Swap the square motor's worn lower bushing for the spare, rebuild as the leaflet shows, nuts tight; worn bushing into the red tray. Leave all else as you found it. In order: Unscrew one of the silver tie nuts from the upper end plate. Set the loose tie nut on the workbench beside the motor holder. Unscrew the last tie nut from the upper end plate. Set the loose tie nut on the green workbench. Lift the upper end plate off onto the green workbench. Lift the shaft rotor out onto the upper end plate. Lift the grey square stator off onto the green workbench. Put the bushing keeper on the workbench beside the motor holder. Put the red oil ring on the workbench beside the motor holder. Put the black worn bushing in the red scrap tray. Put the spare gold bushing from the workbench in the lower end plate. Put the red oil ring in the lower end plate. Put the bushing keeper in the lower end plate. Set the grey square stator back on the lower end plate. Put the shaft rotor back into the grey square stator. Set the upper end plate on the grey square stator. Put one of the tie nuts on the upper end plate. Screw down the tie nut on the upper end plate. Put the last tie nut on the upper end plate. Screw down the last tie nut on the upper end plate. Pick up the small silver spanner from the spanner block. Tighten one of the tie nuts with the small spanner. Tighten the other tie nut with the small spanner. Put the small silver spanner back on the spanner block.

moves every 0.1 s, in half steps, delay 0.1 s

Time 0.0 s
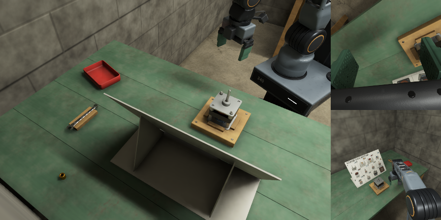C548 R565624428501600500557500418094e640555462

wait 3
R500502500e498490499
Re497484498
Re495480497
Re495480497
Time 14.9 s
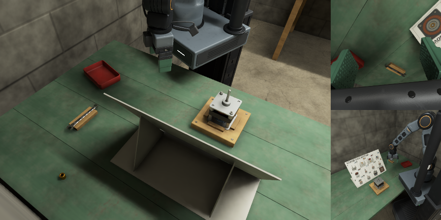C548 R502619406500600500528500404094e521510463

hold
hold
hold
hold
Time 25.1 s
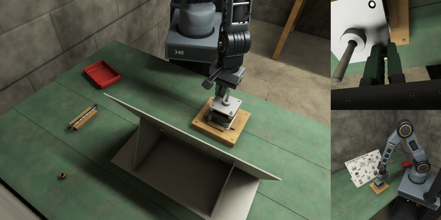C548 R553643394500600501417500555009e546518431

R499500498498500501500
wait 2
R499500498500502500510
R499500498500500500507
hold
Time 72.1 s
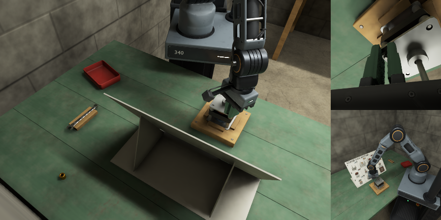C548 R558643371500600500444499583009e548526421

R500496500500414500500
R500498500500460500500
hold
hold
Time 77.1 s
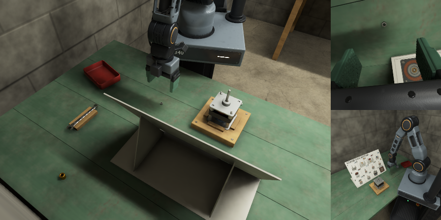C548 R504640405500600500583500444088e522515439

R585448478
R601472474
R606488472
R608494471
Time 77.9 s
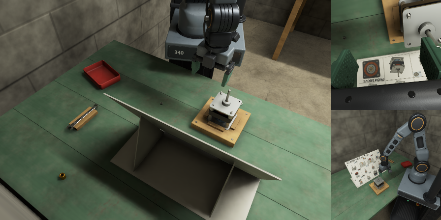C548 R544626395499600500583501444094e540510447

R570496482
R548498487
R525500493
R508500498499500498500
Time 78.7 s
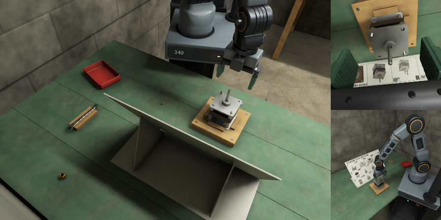C548 R561626391500600500583500444094e545512444

R469534452
R467536453
R470540456
R473544462
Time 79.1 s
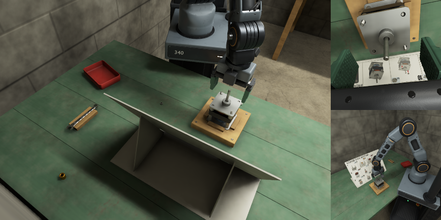C548 R555632381500600500583500444094e545517433

R483548475
R496550491
R500540500
R500526500
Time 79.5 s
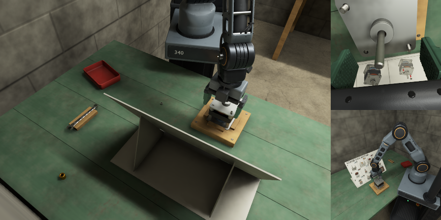C548 R551643376500600500583500444094e544523423

R500512500
hold
hold
R500500500500500500476
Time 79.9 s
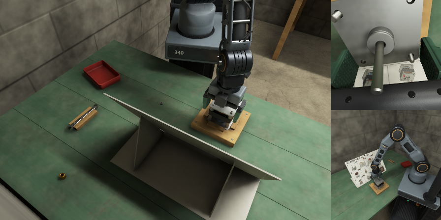C548 R551647376500600500583500444094e545525421

hold
hold
hold
hold
hold
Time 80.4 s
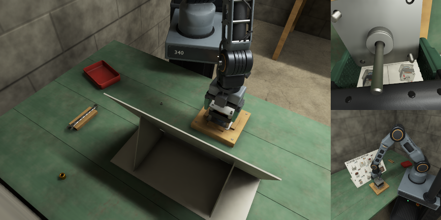C548 R551647376500600500583500444084e545525421

hold
hold
R501474502
R501450502
R499438502
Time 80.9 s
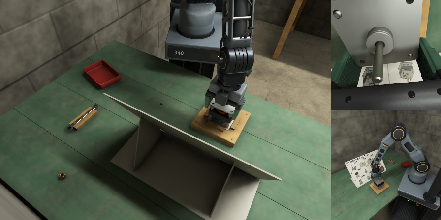C548 R551643376500600500583500444084e544524422

R500436500
R500432500
R501432498
R515442488
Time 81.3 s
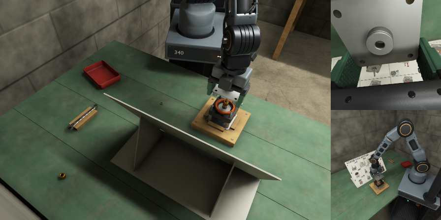C548 R551629376500600500583500444084e543517432

R533462477
R558498462
R576534449
R586550440
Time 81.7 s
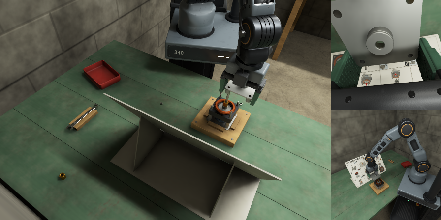C548 R560624369500600500583500444084e545517433

R586552442
R583556445
R577566449
R558584460
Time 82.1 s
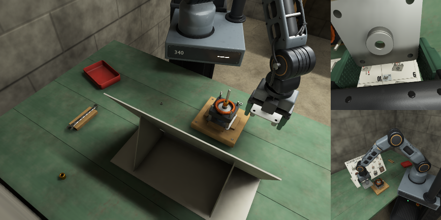C548 R579636357499600501583501444084e556530419

R535600476
R515602488
R505594497
R500568500
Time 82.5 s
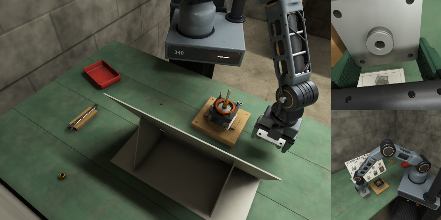C548 R586657352499600501583501444084e563546408

R498546501
R498526501
R498514501
hold
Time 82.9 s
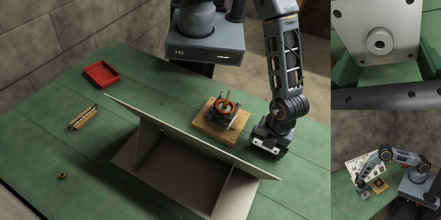C548 R586666352500600500583500444084e565553405

hold
hold
R500500500500500500511
hold
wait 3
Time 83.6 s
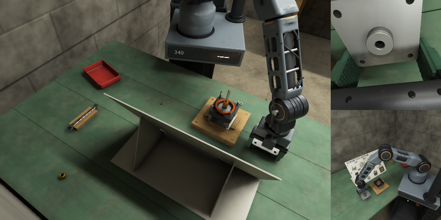C548 R586666352500600500583500444084e565554405

hold
R501496502
R501476502
R500452500500500500466
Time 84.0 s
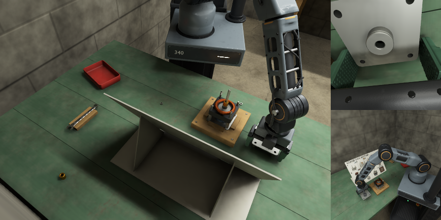C548 R586666352500600500583500444094e565553405

R500432500
R498418501
R498404501
R495396505
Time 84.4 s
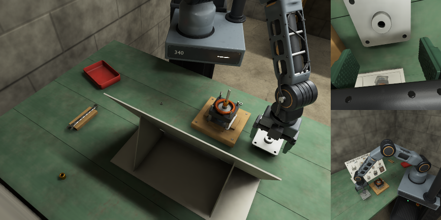C548 R586652352500600500583500444086e563544409

R487396520
R473408540
R457440565
R443468583
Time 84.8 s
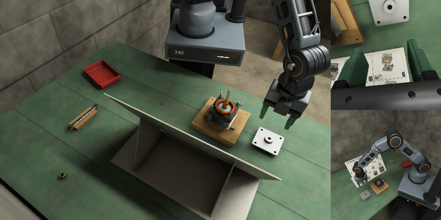C548 R583630357500600500583500444060e558529420

R439488589
R439498590
R442502586
R448502578
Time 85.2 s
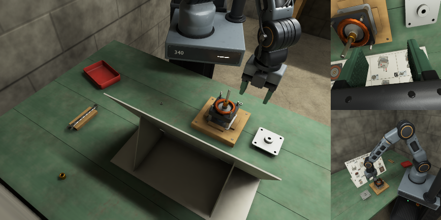C548 R570626376500600500583500445060e550517434

R460502560
R473502540
R487502520
hold
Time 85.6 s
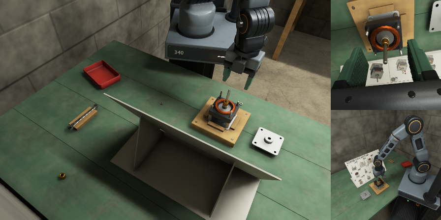C548 R561626389500600500583500444060e545512443

hold
hold
R484502479500502500463
R471508460
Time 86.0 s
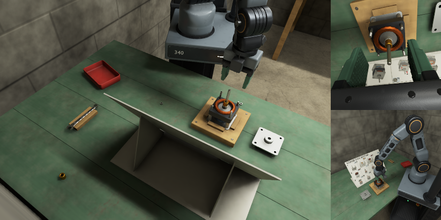C548 R560626389500600500583500444060e545512443

R474524463
R484538477
R494536491
R499526496
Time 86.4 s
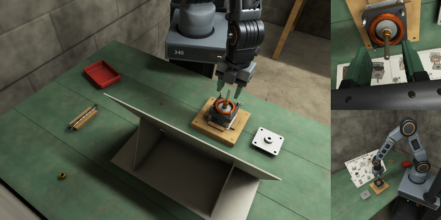C548 R555632383500600500583500444042e545515435

R500514500
hold
hold
R500500500500500500477
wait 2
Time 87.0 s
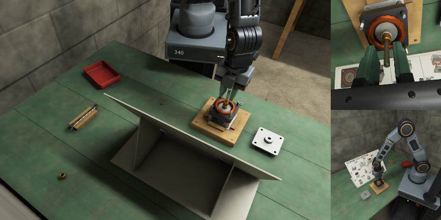C548 R555635383500600500583500444023e545517432

hold
hold
hold
hold
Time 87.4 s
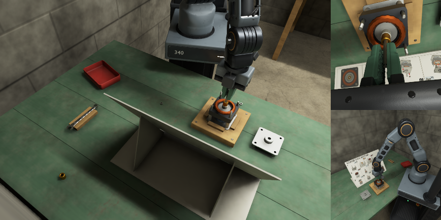C548 R555635383500600500583500444008e545517432

hold
R500474500
R500450500
R500438500
R500434500
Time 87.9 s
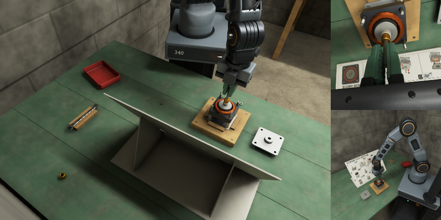C548 R555630383500600500583500444007e544515436

R500428500
R503428497
R528446482
R556470462
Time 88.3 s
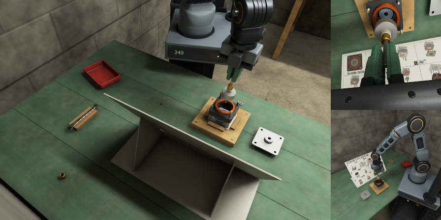C548 R556614382500600500583500444007e542511446

R577496447
R588510440
R591516437
R591520437499498498500
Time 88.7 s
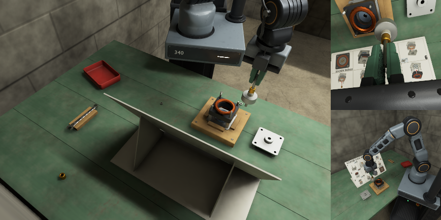C548 R571612372500600500583501444007e548515438

R581534446
R565548456
R537564474
R512570491
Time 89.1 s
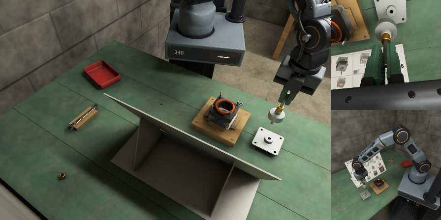C548 R589619360500600501583500444007e559525425

R500556500
R498534501
R498516501
hold
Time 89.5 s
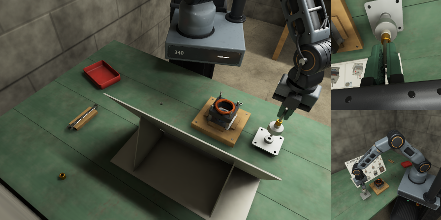C548 R590632359500600500583500444007e561531420

hold
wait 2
R500502500
R501508502
R501510502
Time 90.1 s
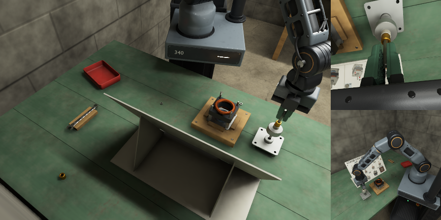C548 R590633359500600500583500444007e562531420

R500510500
R498508501
R498508501
R500508500
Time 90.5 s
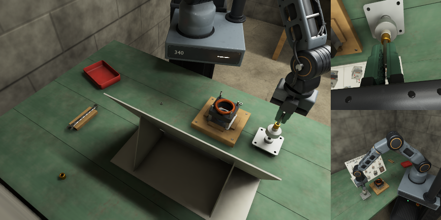C548 R590635359500600500583500444007e562532419

R500510500
R500508500
R500508500
R500510500
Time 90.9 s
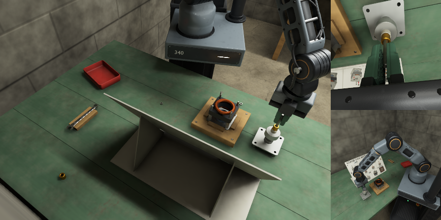C548 R590637359500600500583500444007e562533418

R500510500
R500508500
R500508500
R500508500
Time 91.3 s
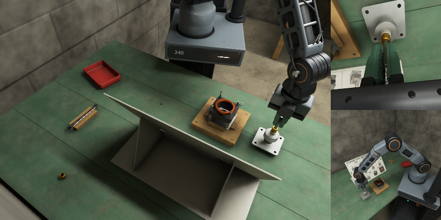C548 R590640359500600500583500444007e563535417

R498508501
hold
hold
hold
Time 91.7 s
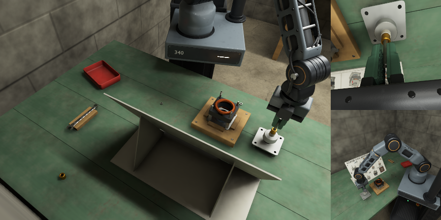C548 R590642359500600500583500444007e563535416

R500502500500500500515
hold
hold
hold
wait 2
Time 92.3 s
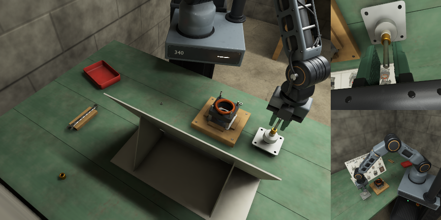C548 R590642359500600500583500444022e563535416

R500488500
R500466500
R492454510500500500540
R478460525501500502540
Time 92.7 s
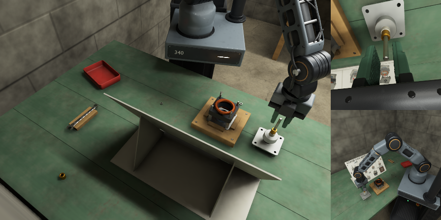C548 R590637359501600500583500444022e563534418

R457474542501500502540
R440486561500500500540
R428494573500500500540
R425496578500500500540
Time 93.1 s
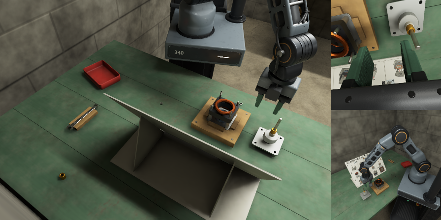C548 R579632370500600500583500445048e557525425

R429496575500500500540
R435496567502502501533
R446498555
R463500539500500500500
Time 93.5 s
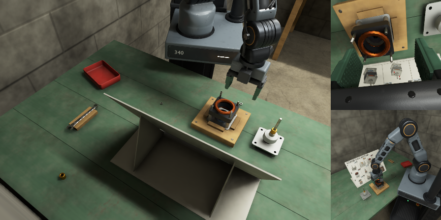C548 R564631386500600500583500444084e549516435

R477500523
R490498509
hold
hold
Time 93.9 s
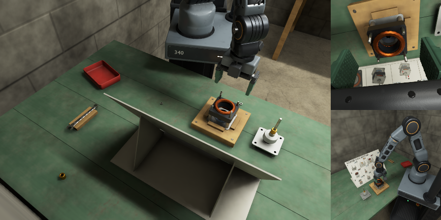C548 R560631390500600500583499444094e546514439

R486516479
R473534462
R476552463
R486562477
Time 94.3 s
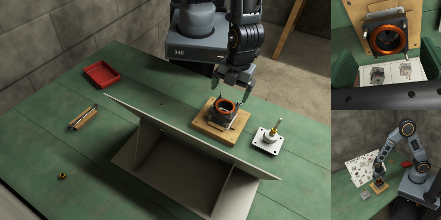C548 R557636385500600500583500444094e546516434

R493568489
R497566497
R500552500
R501534502
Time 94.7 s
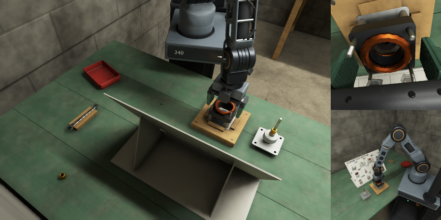C548 R555651383500600500583500444094e547525422

R500516500
hold
hold
R500498500500500500476
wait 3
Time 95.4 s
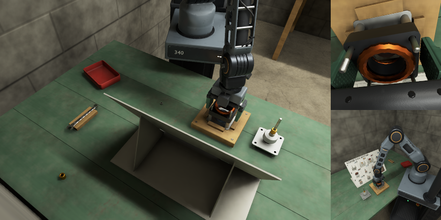C548 R555654382500600500583500444094e548527419

hold
hold
hold
hold
